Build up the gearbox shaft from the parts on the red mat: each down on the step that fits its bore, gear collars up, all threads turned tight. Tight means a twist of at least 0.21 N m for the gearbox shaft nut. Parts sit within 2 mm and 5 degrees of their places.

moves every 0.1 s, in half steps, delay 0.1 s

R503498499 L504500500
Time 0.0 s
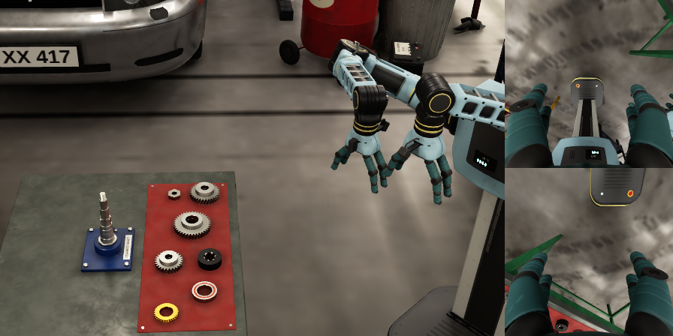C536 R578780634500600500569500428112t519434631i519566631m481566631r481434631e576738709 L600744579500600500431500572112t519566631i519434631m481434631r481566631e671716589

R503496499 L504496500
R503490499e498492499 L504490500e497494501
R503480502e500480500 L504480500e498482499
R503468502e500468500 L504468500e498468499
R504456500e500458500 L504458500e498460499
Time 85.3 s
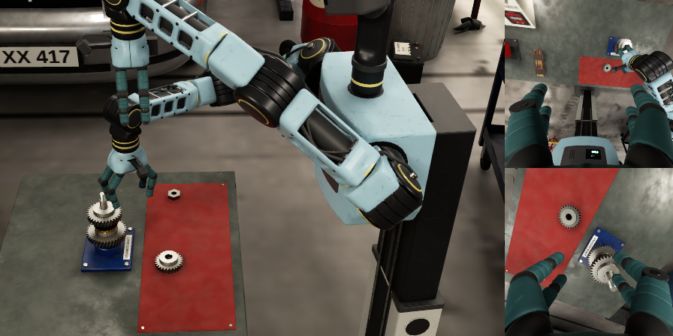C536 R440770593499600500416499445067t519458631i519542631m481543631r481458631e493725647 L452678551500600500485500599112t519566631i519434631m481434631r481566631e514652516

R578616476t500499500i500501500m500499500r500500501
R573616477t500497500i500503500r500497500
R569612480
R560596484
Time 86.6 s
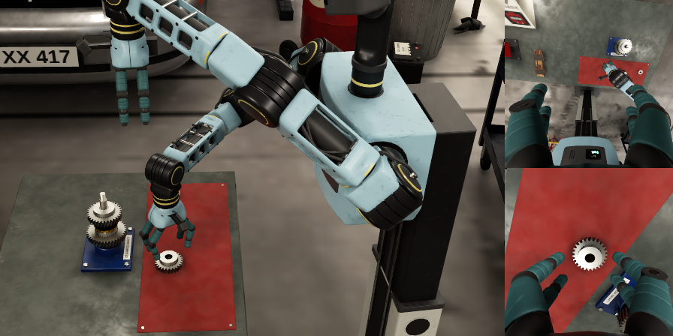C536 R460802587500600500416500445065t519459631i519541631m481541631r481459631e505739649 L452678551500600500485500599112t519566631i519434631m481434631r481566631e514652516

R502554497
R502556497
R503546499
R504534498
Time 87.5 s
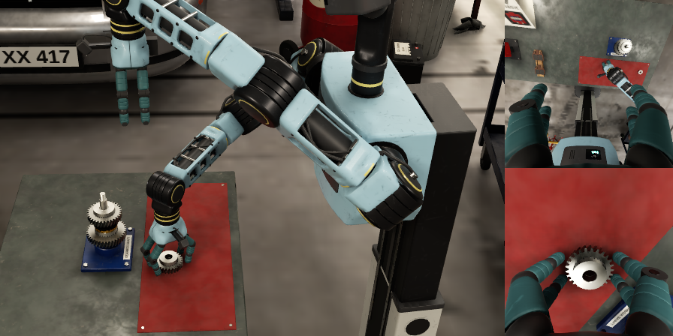C536 R460814587500600500416500445065t519459631i519541631m481541631r481459631e506743646 L452678551500600500485500599112t519566631i519434631m481434631r481566631e514652516

Rt500512500r500512500
Rt500501500i500497500m500497500r500503500
Rt500508499i500487498m500487498r500512498
R503500499t500517496i500472493m500473493r500525493
Rt500524493i500463487m500463487r500535488
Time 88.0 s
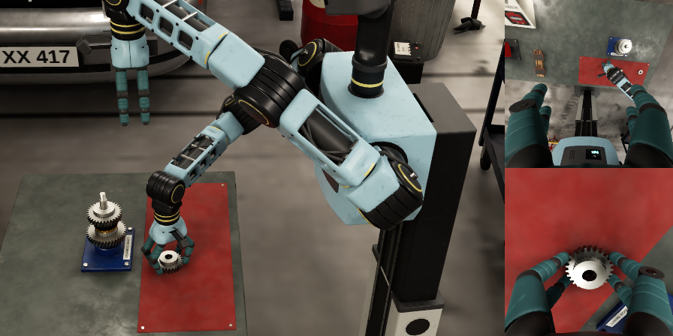C536 R460814587500600500416500445053t519466631i519535631m481535631r481467631e506743646 L452678550500600500485500599112t519566631i519434631m481434631r481566631e514652516

Rm500464488
Ri500464488
Rt499522494
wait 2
R503496499
R503492499
R503488499
R503484499
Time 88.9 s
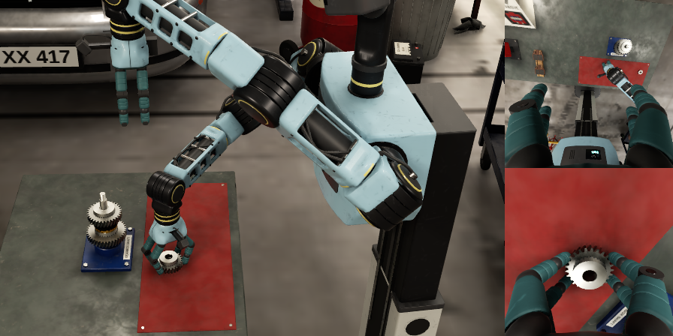C536 R460814587500600500416500445050t519468630i519534631m481534631r481468631e506743646 L452678550500600500485500599112t519566631i519434631m481434631r481566631e514652516

R501480498
R502480497
R502484497
R504486498
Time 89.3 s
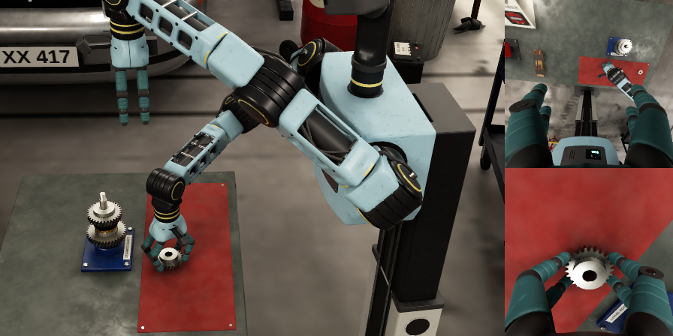C536 R460811587500600500416500445050t519468630i519534631m481534631r481468631e506742647 L452678551500600500485500599112t519566631i519434631m481434631r481566631e514652516

hold
hold
hold
hold
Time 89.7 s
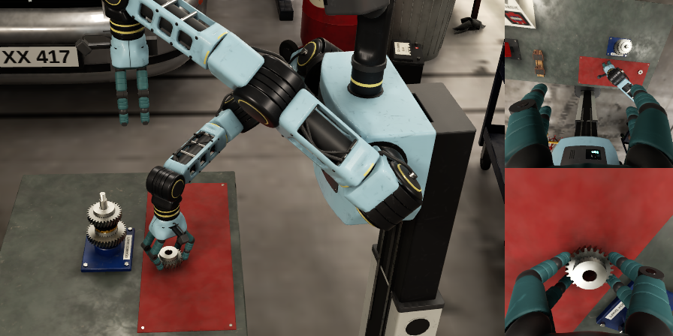C536 R460810587500600500416500445050t519468630i519534631m481534631r481468631e506742647 L452678551500600500485500599112t519566631i519434631m481434631r481566631e514652516

R501470498
R496440500e485480510
R479410504e475470511
R464394511e468462507
R447386516
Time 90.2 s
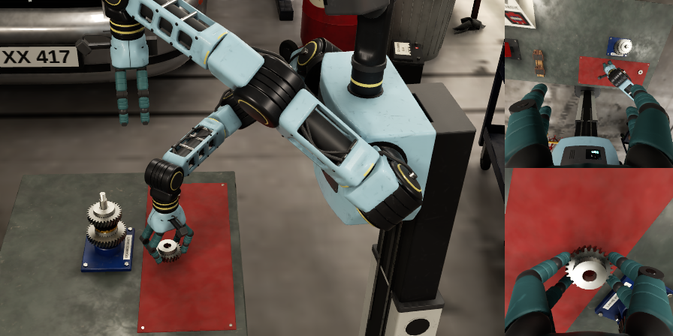C536 R459803587500600500416500445050t519468630i519534631m481534631r481468631e504740649 L452678551500600500485500599112t519566631i519434631m481434631r481566631e514652516

R436382519
R429382519
R428382521
R426386520
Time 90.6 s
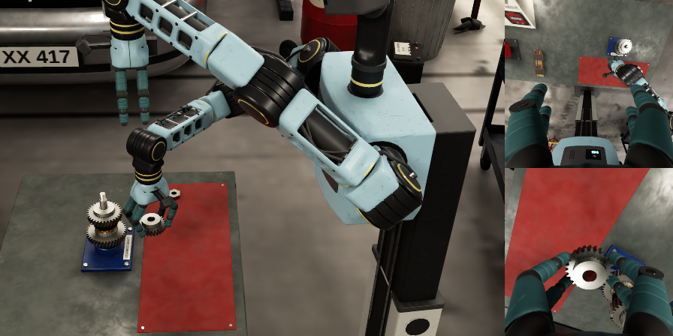C536 R449784590500600500416500445050t519468630i519534631m481534631r481468631e499733649 L452678551500600500485500599112t519566631i519434631m481434631r481566631e514652516

R428392521500500500500
R425408522
R423426523
R424454521
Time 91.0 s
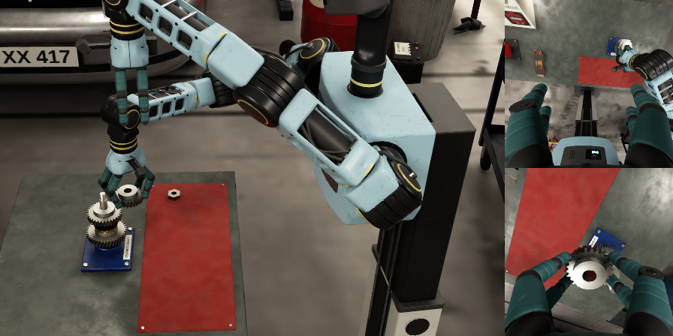C536 R436767594501600500416500445050t519468630i519534631m481534631r481468631e492725646 L452678551500600500485500599112t519566631i519434631m481434631r481566631e514652515

R428480521
R448506514
R469524510
R489532503
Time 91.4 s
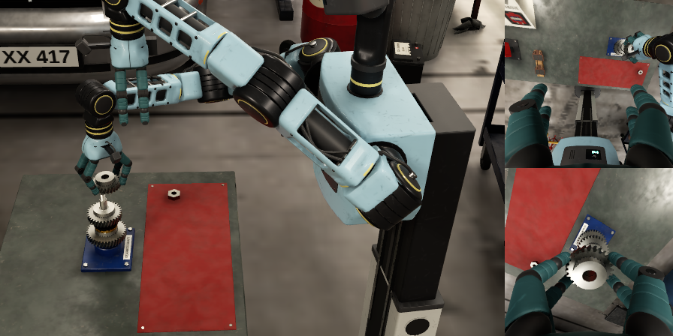C536 R424762598501600500416501445050t519468630i519534631m481534631r481468631e487719640 L452678551500600500485500599112t519566631i519434631m481434631r481566631e514652515

R500534500
R503534499
R504532500
R503520499
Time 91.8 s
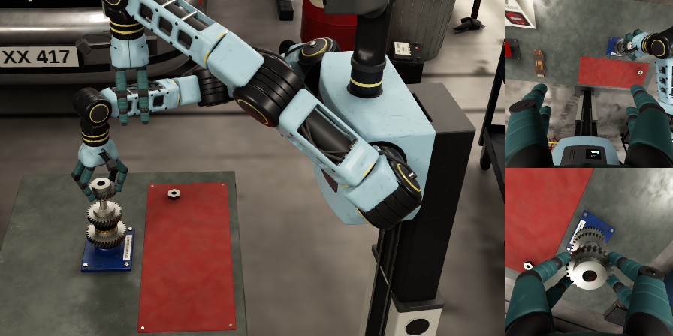C536 R422768599501600500416500445050t519468630i519534631m481534631r481468631e487721638 L452678551500600500485500599112t519566631i519434631m481434631r481566631e514651515

hold
R504500498
hold
hold
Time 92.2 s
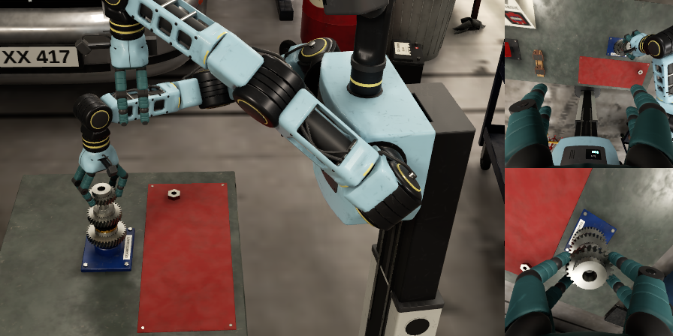C536 R422771599500600500416500445050t519468630i519534631m481534631r481468631e488722638 L452678551500600500485500599112t519566631i519434631m481434631r481566631e514652515

hold
R504496498
R504500498
R504504498
R503506499
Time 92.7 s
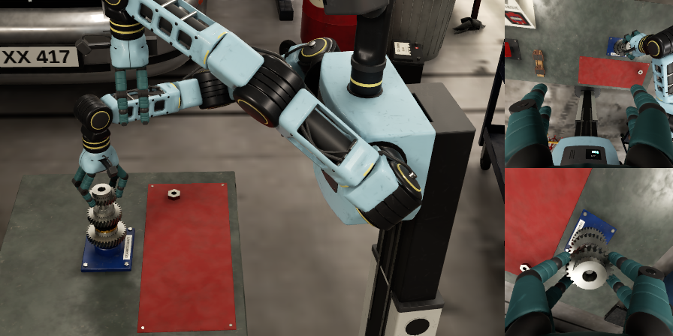C536 R422772599500600500416500445050t519468630i519534631m481534631r481468631e488722638 L452678551500600500485500599112t519566631i519434631m481434631r481566631e514652515

R504508500
R505508499
R503512499
R503510499
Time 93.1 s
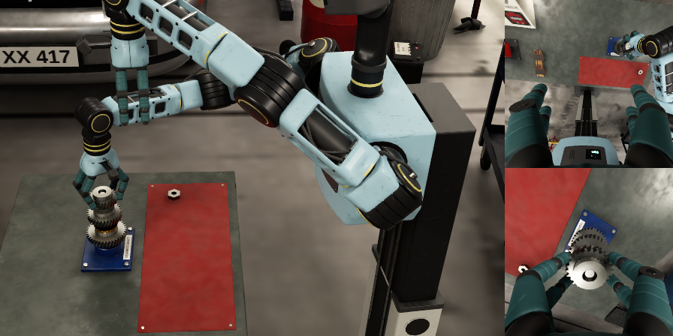C536 R422774599500600500416500445050t519468630i519534631m481534631r481468631e488723638 L452678551500600500485500599112t519566631i519434631m481434631r481566631e514652515

R503510499
R503510499i501464488m501465488r501533489
R503510499i501464488m501465488r501533489
R503510499i501464488m501465488r501533489
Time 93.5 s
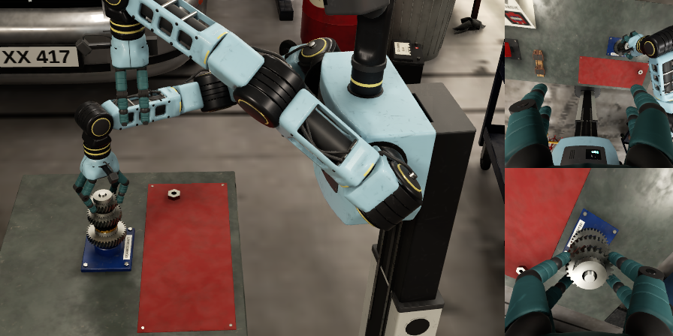C536 R422776599500600500416500445050t519468630i519534631m481534631r481468631e488723638 L452678551500600500485500599112t519566631i519434631m481434631r481566631e514652515

R503510499i501464488m501465488r501533489
R503510499i501464488m501465488r501533489
R503508499i501464488m501465488r501533489
Ri501464488m501465488r501533489
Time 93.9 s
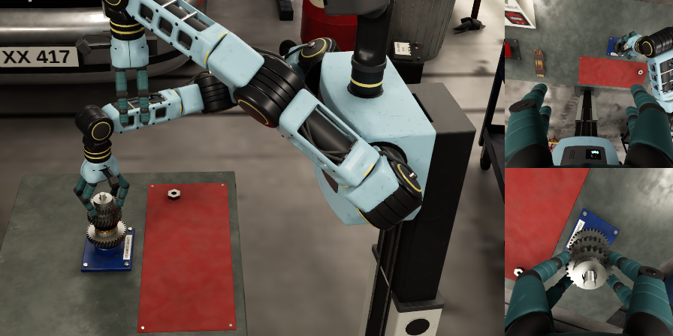C536 R422779599500600500416500445050t519468630i519534631m481534631r481468631e488724637 L452678550500600500485500599112t519566631i519434631m481434631r481566631e514652515

R503500499t499511498i501481496m501481496r501517496
Rt500501500i500501500m500500501r500501500
Rt500498500i500502500m500502500r500498500
Rt500496500i500504500m500504500r500496500
Rt500492500i500507500m500507499r500492500
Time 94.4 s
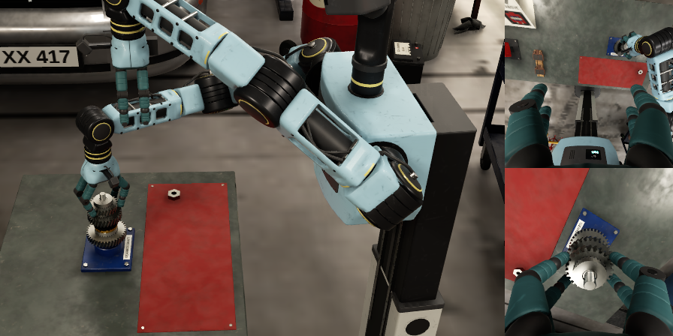C536 R422779599500600500416500445054t519466631i519537631m481536631r481466631e489724637 L452678550500600500485500599112t519566631i519434631m481434631r481566631e514652516

Rt499492500i500507500m500507499r500492500
Rt499495500i500504500m500504500r500495500
R504498498i500501500m500501500
Ri500499500
hold
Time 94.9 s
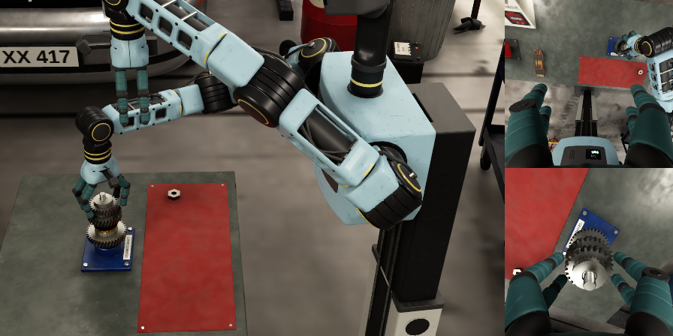C536 R422779599500600500416500445068t519458631i519542631m481542631r481459631e489725637 L452678551500600500485500599112t519566631i519434631m481434631r481566631e514652516

hold
R504470498i500499500
R504438500t500507500i500494500m500494500r500506500
R508408507500494500500t500513500i500488500m500488500r500512500e491464520
R515400518500486500500i500488500m500488500r500512500
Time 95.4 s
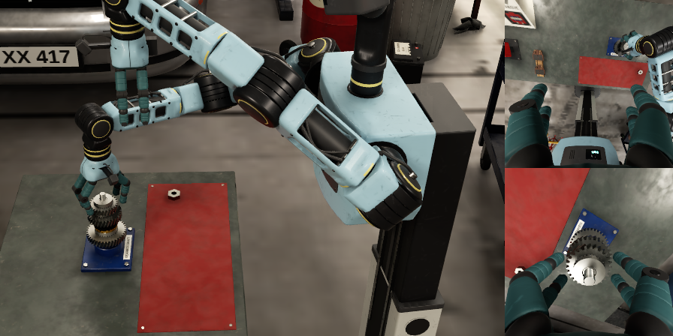C536 R422776599500600500416500445065t518459631i519541631m481541631r481459631e488723638 L452678551500600500485500599112t519566631i519434631m481434631r481566631e514652516

R527424534500474500500t500512500i500488500m500488500r500512500
R537462549501462498500t500510500i500488500m500488500r500512500
R542494559501454498500t500503500i500495499m500495499r500505499
R543512562501452498500t500510497i500483495m500483495r500517495
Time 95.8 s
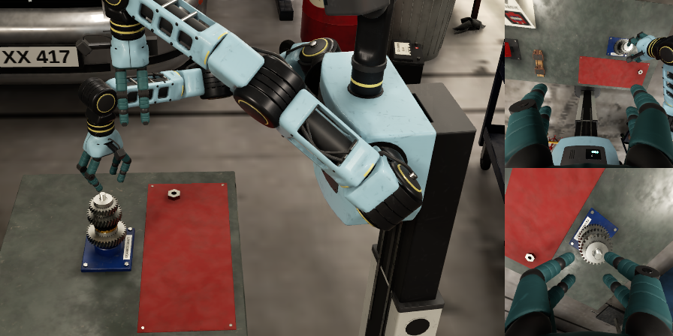C536 R425763603499600500424499435037t518475631i519527631m481527631r481473631e489719645 L452678550500600500485500599112t519566631i519434631m481434631r481566631e514652516

R545522563501450498500t500502500i500496499m500496499r500504499
R543528562501450498500t500510498i500485496m500486496r500514496
R544536560499450497500t500498502i500503502m500503502r500496502
R542542559499452497500t500503499i500494499m500495499r500505499
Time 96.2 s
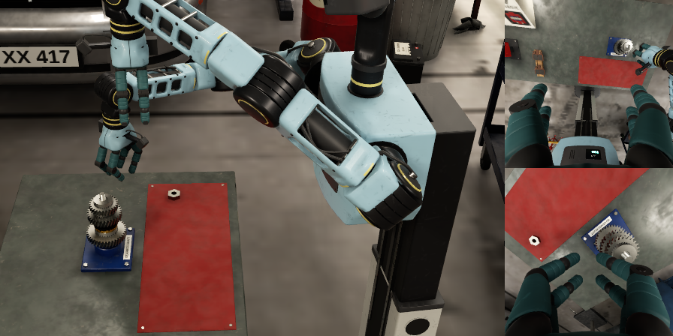C536 R432766614499600500445500416020t518481630i519517629m481517629r481483629e495720656 L452678551500600500485500599112t519566631i519434631m481434631r481566631e514652516

R542548559501452498500t500496502i500507503m500506503r500493503
R542550559500452500500m500505502
R542552559500450500500
R542552559500450500500
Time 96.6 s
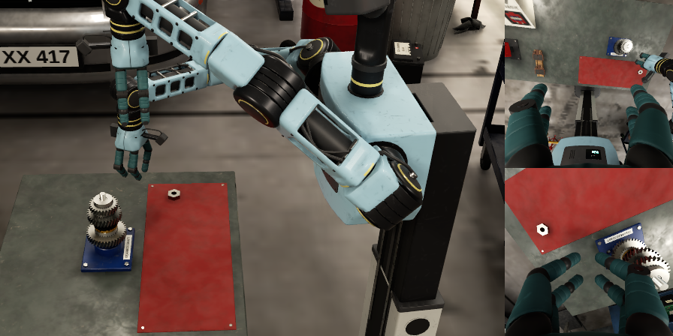C536 R438774624500600500471500404021t518480631i519518630m481518630r481482630e503721665 L452678551500600500485500599112t519566631i519434631m481434631r481566631e514652515

R542554559500450500500
R541554558500452500500
R541554558501452498500
R541554558501452498500
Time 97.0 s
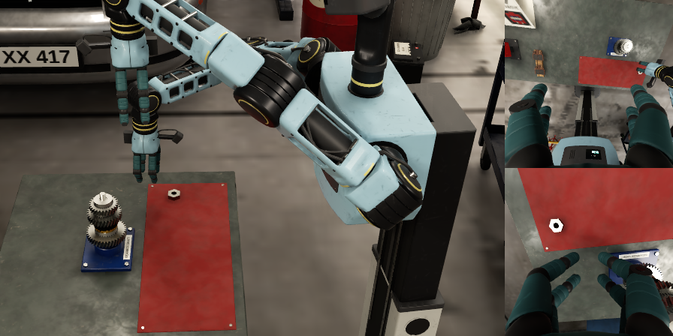C536 R445783634500600500500500400025t518479631i519521631m481521631r481479631e511719673 L452678551500600500485500599112t519566631i519434631m481434631r481566631e514652515

R542554556500450500500
R542552556500450500500
R542550556500452500500
R540548555502456501500
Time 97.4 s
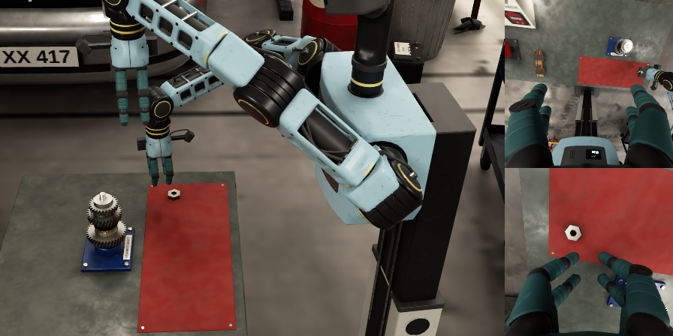C536 R452793644500600499528499404025t518479631i519521631m481521631r481479631e518717678 L452678551500600500485500599112t519566631i519434631m481434631r481566631e514652515

R535542548502462501500
R528534536500470500500
R516520521500480500500
hold
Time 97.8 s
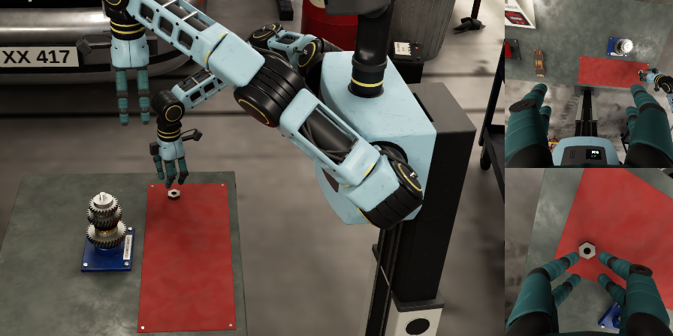C536 R457800652500600500550500413025t518479631i519521631m481521631r481479631e522715681 L452678551500600500485500599112t519566631i519434631m481434631r481566631e514652515

hold
R503498499
hold
hold
R504518498
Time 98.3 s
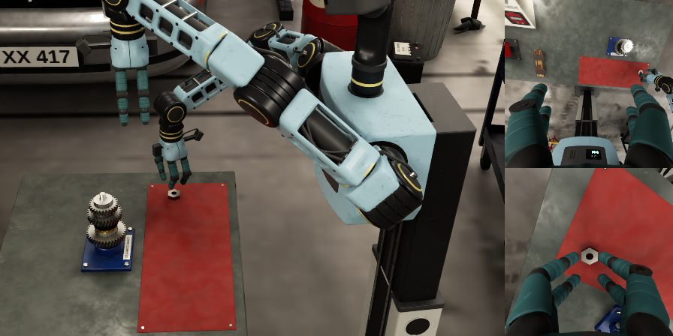C536 R458802654500600500554500416025t518479631i519521631m481521631r481479631e522715681 L452678551500600500485500599112t519566631i519434631m481434631r481566631e514652515

R502540497
R502554497
R502554497
R504544498
